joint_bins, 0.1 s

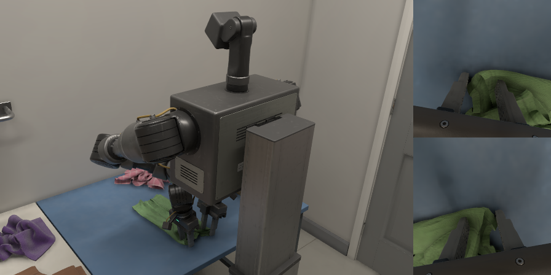R joints 64 -1 -129 126 -65 -49 127, 195 -60 817, 1 16 -99, -100 5 0, 40. L joints 65 -3 -127 124 -65 -45 120, 200 41 817, -1 -15 -99, 100 -5 0, 40. Torso joints 840. Base. Camera -666 824 1755, 65 -64 -41, -69 -72 4

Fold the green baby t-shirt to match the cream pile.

128 128 128 128 129 128 127 92 128 128 128 127 129 128 127 93 128 128 128 128
